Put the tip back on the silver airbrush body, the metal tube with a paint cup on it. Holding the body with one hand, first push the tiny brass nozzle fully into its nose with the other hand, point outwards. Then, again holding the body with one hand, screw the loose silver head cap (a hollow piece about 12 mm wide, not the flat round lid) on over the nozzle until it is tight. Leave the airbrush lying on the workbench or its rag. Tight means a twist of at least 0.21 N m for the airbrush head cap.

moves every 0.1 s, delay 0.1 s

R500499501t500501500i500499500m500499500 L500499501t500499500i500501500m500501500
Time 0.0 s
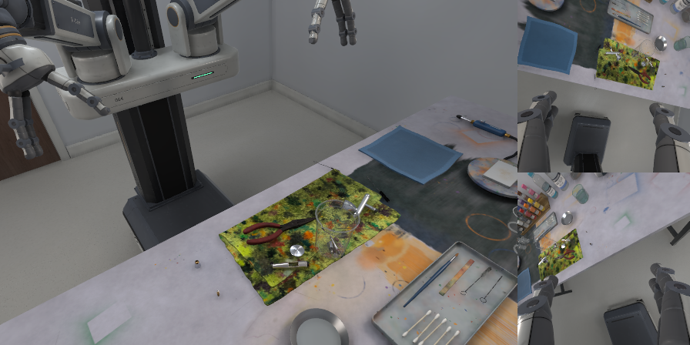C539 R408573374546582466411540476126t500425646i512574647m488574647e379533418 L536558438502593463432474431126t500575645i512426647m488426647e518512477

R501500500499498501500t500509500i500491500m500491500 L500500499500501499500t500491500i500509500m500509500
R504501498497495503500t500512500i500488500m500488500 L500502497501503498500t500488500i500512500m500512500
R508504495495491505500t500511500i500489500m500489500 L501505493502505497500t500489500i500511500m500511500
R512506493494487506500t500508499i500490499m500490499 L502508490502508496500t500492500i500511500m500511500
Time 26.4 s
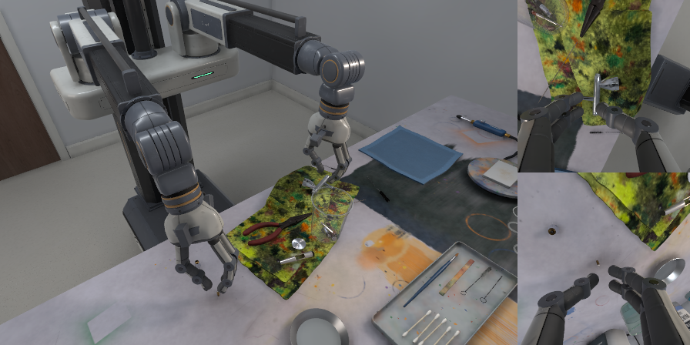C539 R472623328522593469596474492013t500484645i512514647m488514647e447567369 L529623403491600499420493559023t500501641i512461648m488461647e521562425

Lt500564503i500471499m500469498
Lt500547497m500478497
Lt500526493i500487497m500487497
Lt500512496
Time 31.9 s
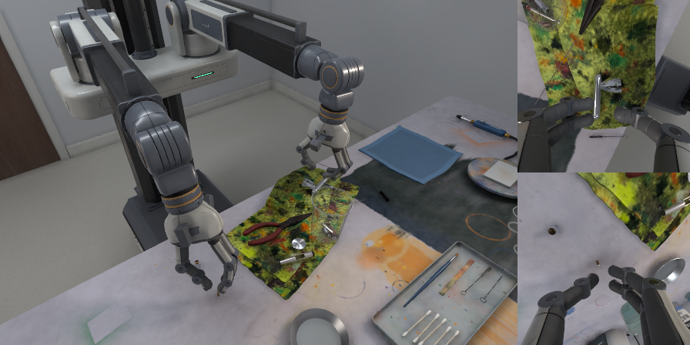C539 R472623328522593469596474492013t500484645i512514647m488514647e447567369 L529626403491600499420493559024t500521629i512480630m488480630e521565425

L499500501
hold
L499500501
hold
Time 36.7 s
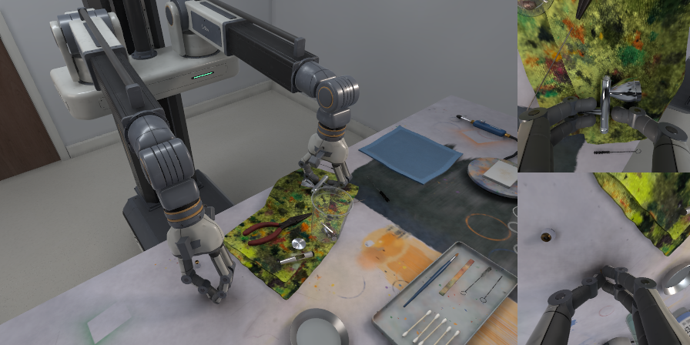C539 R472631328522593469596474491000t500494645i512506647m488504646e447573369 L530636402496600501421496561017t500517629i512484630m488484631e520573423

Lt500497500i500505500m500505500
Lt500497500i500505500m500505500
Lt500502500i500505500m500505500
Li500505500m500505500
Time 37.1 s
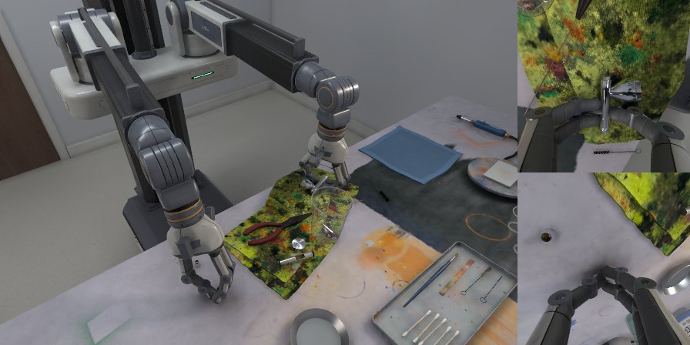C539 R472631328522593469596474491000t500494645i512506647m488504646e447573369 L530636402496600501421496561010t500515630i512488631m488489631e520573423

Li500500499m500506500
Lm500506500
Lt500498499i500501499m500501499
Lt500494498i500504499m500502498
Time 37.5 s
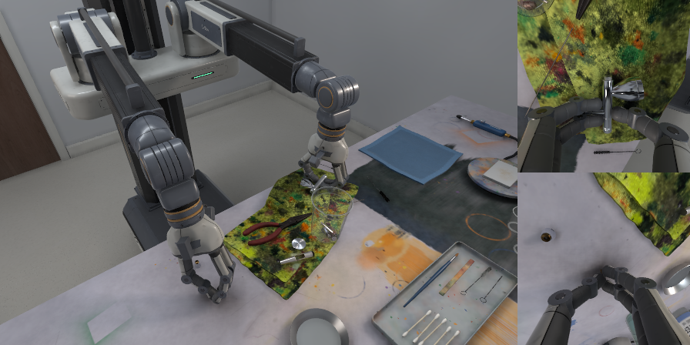C539 R472631328522593469596474491000t500494645i512506647m488504646e447573369 L530636402496600501421496561010t500518630i512490630m488493632e520573423

Lt500492496i500507498m500504496
Lt500493497i500505498m500504497
Li500505498m500505497
Lt500493497
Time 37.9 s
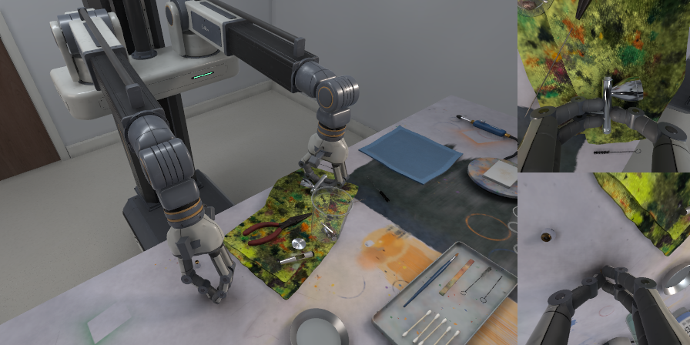C539 R472631328522593469596474491000t500494645i512506647m488504646e447573369 L530636402496600501421496561007t500516629i512492630m488493630e520573423

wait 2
L500493500t500489494i500508495m500508495
L500487500t500484490i500513492m500513492
L500483501t500483490i500514492
L500483501t500483490i500515492m500515491
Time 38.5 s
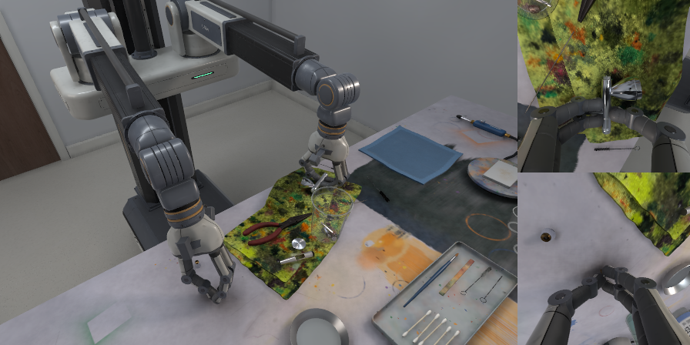C539 R472631328522593469596474491000t500494645i512506647m488504646e447573369 L531633402496600501421496561005t500515629i512492630m488493630e520571423

L500489501t500482488i500516491m500516490
Lt500481487i500516489m500517489
Lt500481486
hold
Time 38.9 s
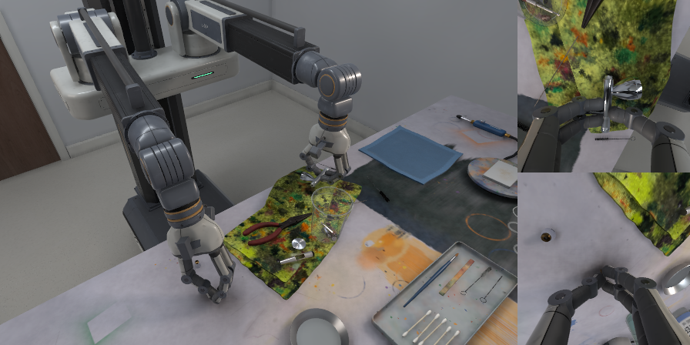C539 R472631328522593469596474491000t500494645i512506647m488504646e447573369 L531629402496600501421496561005t500514630i512493631m488493631e520567423

hold
R499488502 L498492500
R498475503 L496484500
R497460507501501499500 L494475500
R498454512502504498500 L492471500498501500500
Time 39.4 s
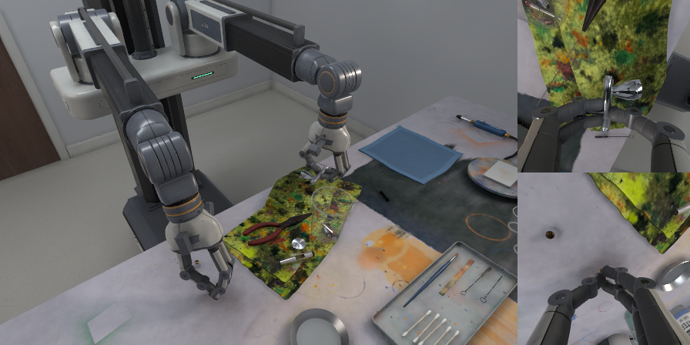C539 R472628328522593469596474491000t500494645i512506647m488504646e446569370 L530628402496600501421496561004t500514630i512493631m488493631e520565423

R501461518505508496500 L491474499495502501500
R505475522507512493500 L491481498492504502500
R506485524508514492500 L493489497491504503500
R506489524508515492500 L493494497490504503500
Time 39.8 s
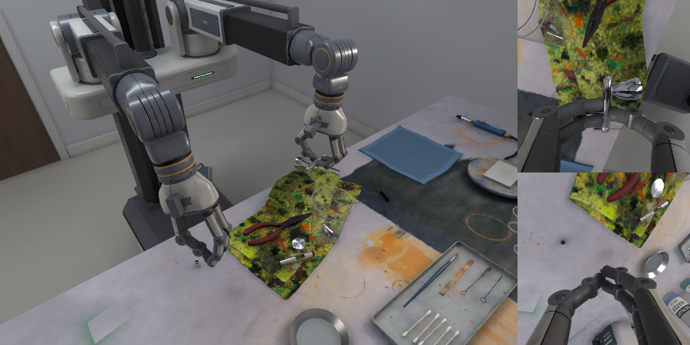C539 R472611335524593473593470479000t500494645i512506647m488504646e445556374 L527617401495600495423499563004t500514630i512493631m488493631e517557426

R506490524509515492500 L493497498490505503500
R506490523508515492500 L493497498490505503500
R507490524508514492500 L493497498490505503500
R507490524509514492500 L494497498489504503500
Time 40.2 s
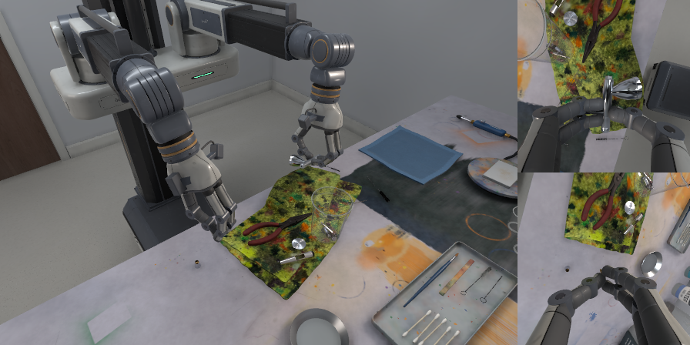C539 R474608344529593478584464459000t500494645i512506647m488504646e444553380 L524616399491598483426504568004t500514630i512493631m488493631e517557432

R507490524509514492500 L494497498489504503500
R506490524508515492500 L493496498490505503500
R506490524508515492500 L493496497490505502500
R506490524508514491500 L493496497490504502500
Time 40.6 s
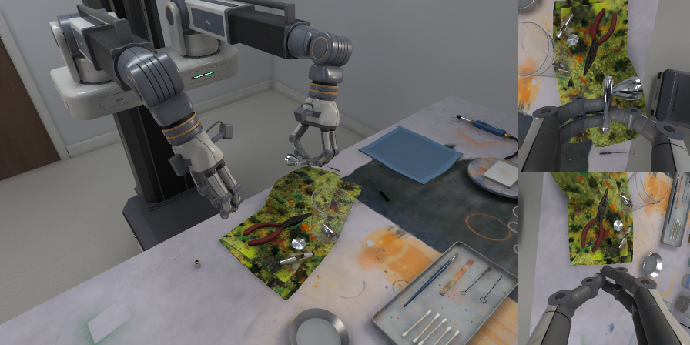C539 R477604355536592482567462436000t500494645i512506647m488504646e443551387 L521615397484594468431513571004t500514630i512493631m488493631e517558438

R506490524508514492500 L493497498490504503500
R506490524509514492500 L494497498490505503500
R506490524509515492500 L494497497490505503500
R506491524508515492500 L493497497490505503500
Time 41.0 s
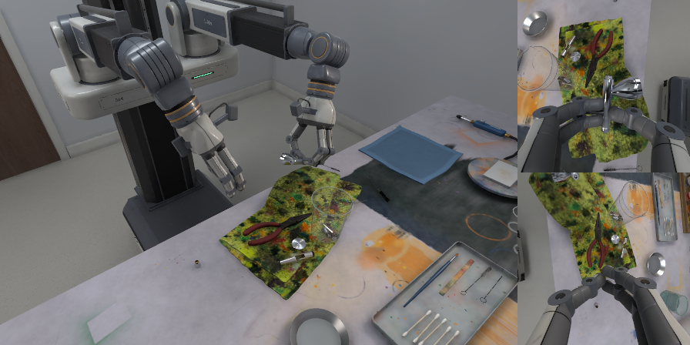C539 R480600365543589485547464419000t500494645i512506647m488504646e441549395 L518614395479588456435521573004t500514630i512493631m488493631e517561443

R506490524508514492500 L493497498489505503500
R506490524508514492500 L493497498489504503500
R506490524508514492500 L493497497490504503500
R506490525508515491500 L493497497490505503500
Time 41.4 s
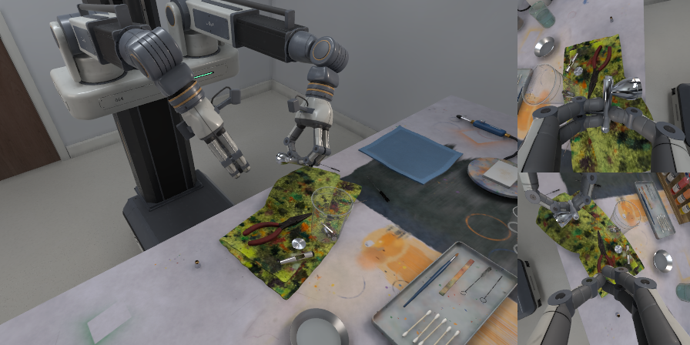C539 R483597374550585486524470408000t500494645i512506647m488504646e439548404 L516613394472579446439530574004t500514630i512493631m488493631e518564448

R506490524509515491500 L494497497490505503500
R507492524508514492500 L494497498490504503500
R514501520506510495500 L493497498490504503500i500517488
R519509515504506497500 L493497498490505502500
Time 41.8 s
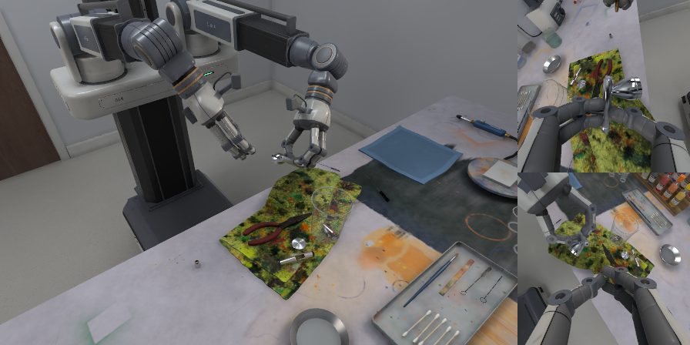C539 R486594383556581485504479402000t500494645i512506647m488504646e437548414 L513612392466571438443537573004t500514630i512493631m488493631e519568451

R517511509502503498500 L495497497492504502500
R511508505 L496497498494503502500
R505504502
hold
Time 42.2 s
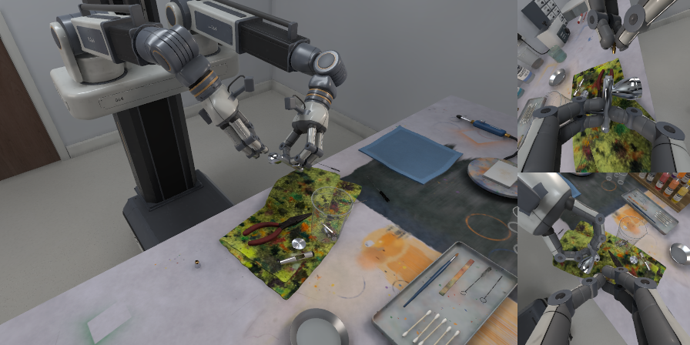C539 R493597388558580484494484401000t500494645i512506647m488504646e441552418 L511611390460561432446544571004t500514630i512493631m488493631e520572452

hold
hold
R499498501502503501500
R500498501505506501500
R501498501509509502500
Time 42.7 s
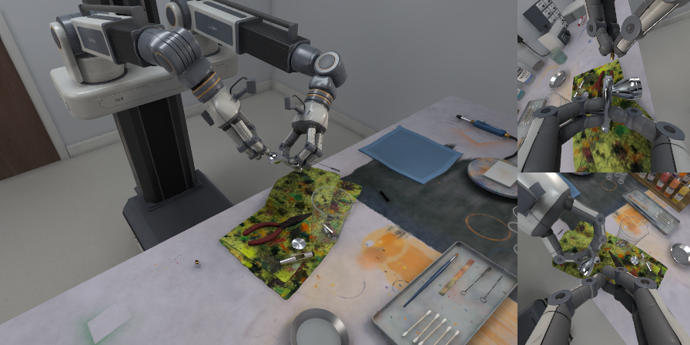C539 R493598388558580484494484401000t500494645i512506647m488504646e442552418 L510611390459560431446545571004t500514630i512493631m488493631e520572453

R501498501512511503500
R502498501513512503500
R502498501513512503500
R501498501513513503500t500503499i500494497
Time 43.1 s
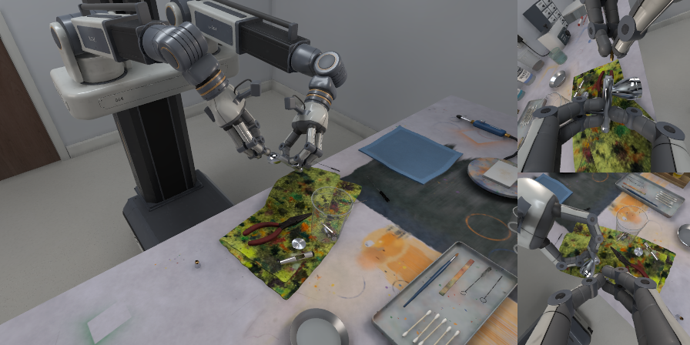C539 R494598389553584488481497402000t500494645i512506647m488504646e446550415 L510611390459560431446545571004t500514630i512493631m488493631e520572453

R501498501513513503500
R502498502513513503500
R502498501513512503500
R501499501513512503500
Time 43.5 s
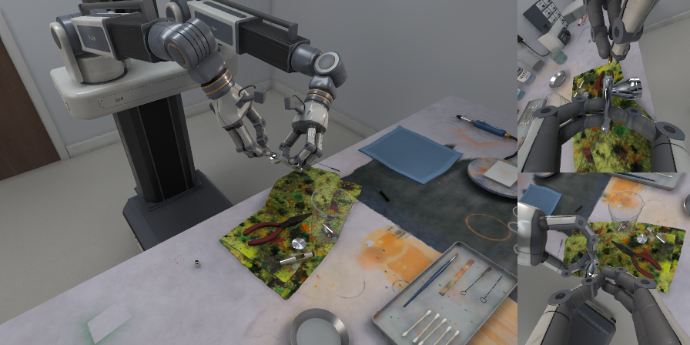C539 R495598389547588495461516409000t500494646i512505647m488504646e450548411 L510611390459560431446545571004t500514630i512493631m488493631e520572453

R501499501513513503500
R501498501513513503500
R501498501513513503500
R501499501513512503500
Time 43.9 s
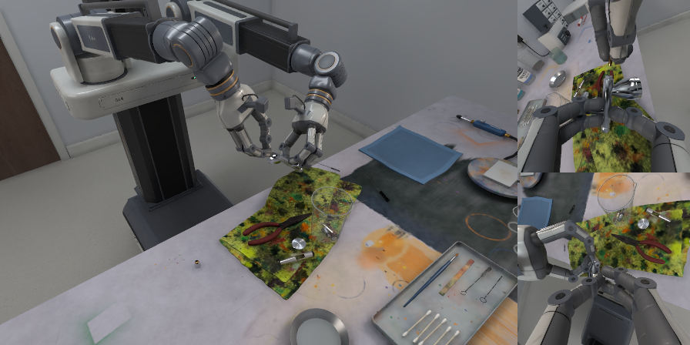C539 R495598390543590504444530423000t500494646i512505647m488504646e453547406 L510611390459560431446545571004t500514630i512493631m488493631e520572453

R501499501513512503500
R501498501513512503500
R501498501512512503500
R501499501510510502500
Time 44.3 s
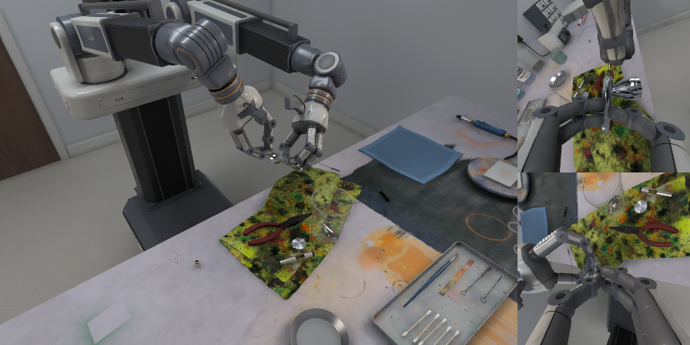C539 R496598390540591514430540441000t500494646i512505647m488504646e456546401 L510611390459560431446545571004t500514630i512493631m488493631e520572453

R500499501508508501500t500504498i500496498 Lt500481487i500517487
hold
hold
R500498501500500500500
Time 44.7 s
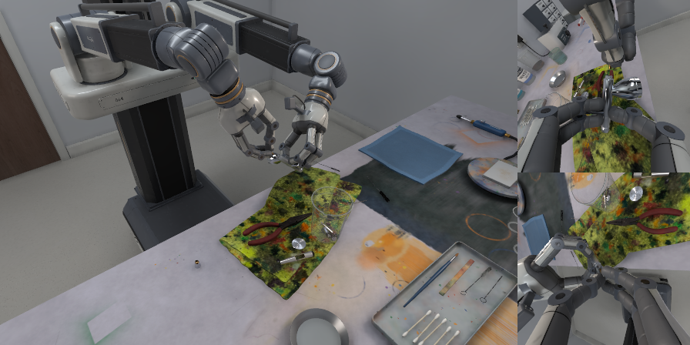C539 R496598390540590519423544454000t500494646i512505647m488504646e456547398 L510611390459560431446545571004t500514630i512493631m488493631e520572453

hold
hold
R500500501
R502501501
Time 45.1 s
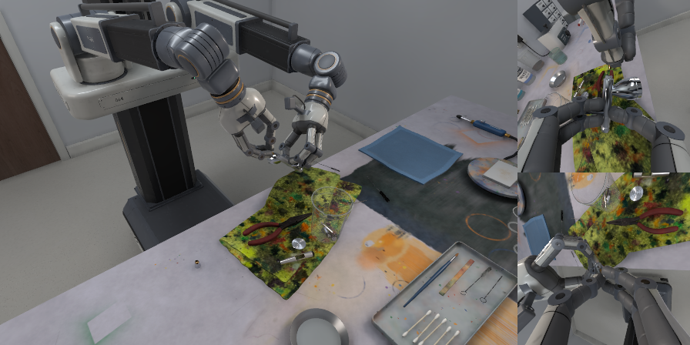C539 R497598390540590519423544454000t500494645i512505647m488504646e457547398 L510611390459560431446545571004t500514630i512493631m488493631e520572453

R503501501
R502500501
R501500501
hold
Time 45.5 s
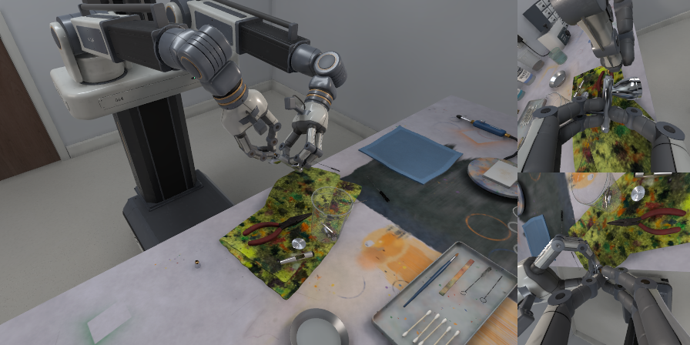C539 R498599390540590519423544454000t500494645i512505647m488504646e458547398 L510611390459560431446545571004t500514630i512493631m488493631e520572453

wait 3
R500499501
hold
hold
R500499501
R500500501
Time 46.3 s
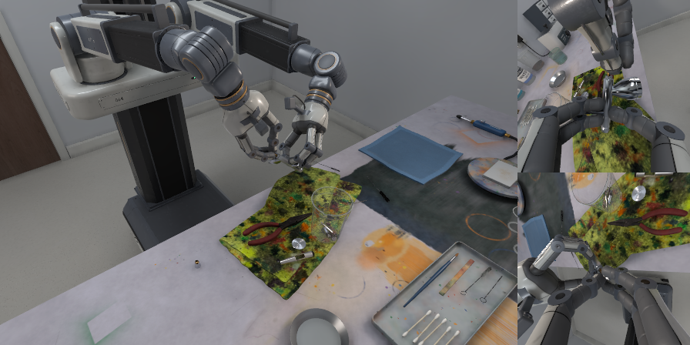C539 R498599390540590519423544454000t500494645i512505647m488504646e458548398 L510611390459560431446545571004t500514630i512493631m488493631e520572453

hold
R500499501
hold
hold
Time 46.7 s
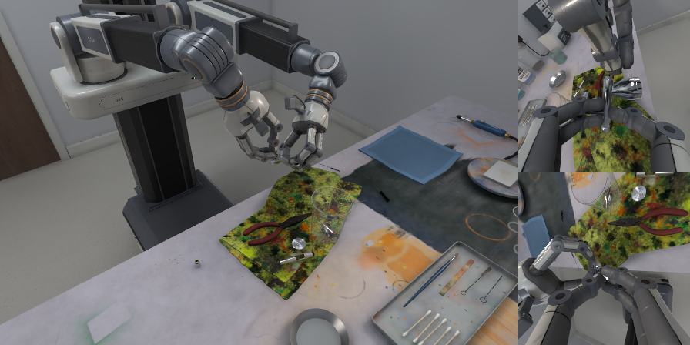C539 R498599390540590519423544454000t500494645i512505647m488504646e458548398 L511612390459560431446545571004t500514630i512493631m488493631e520573453

R500499501
hold
R501500501
hold
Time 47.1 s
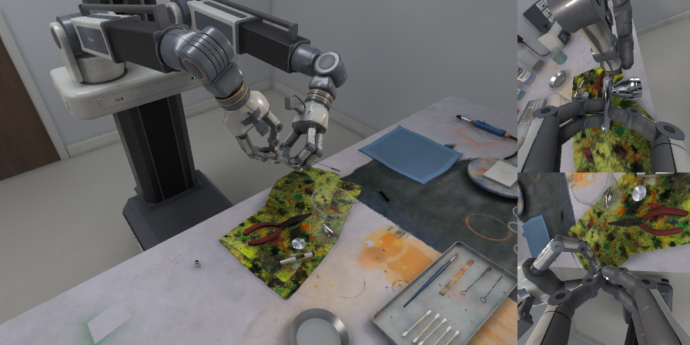C539 R498599390540590519423544454000t500494645i512505647m488504646e458548398 L511612390459560431446545571004t500514630i512493631m488493631e520572453

R501500502
hold
hold
Li500517486m500516490
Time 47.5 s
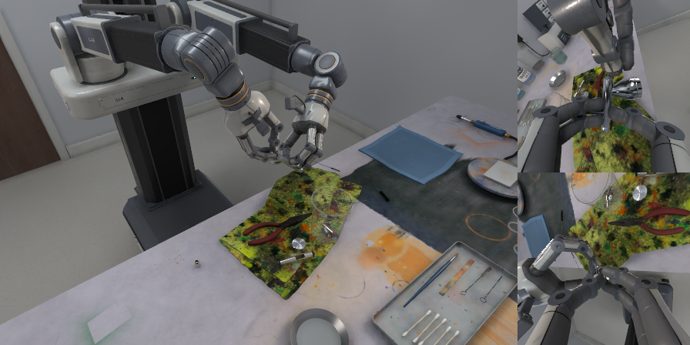C539 R499600390540590519423544454000t500494645i512506647m488504646e458548398 L511612390459560431446545571004t500514630i512493631m488493631e520573453

hold
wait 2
R499499501
hold
R499498500
